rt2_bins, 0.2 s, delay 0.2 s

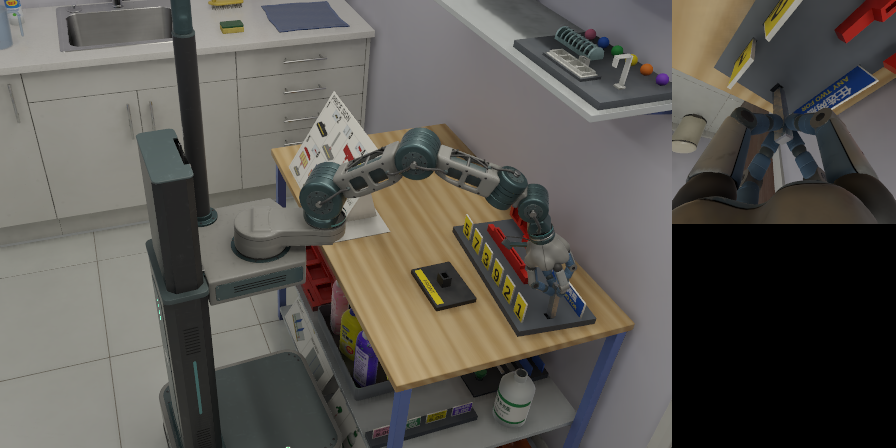R 699 -408 940, 34 -22 -91, 92 -10 37, 10, tips 0 -16 157, 16 0 157, 0 14 157, -18 0 157. Base. Camera -338 -1370 2093, 32 73 -61, 93 -38 4

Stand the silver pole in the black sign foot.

0 128 128 128 128 128 128 255 128 128 128 128 128 128 128 128 128 128 128 128 128 128 128
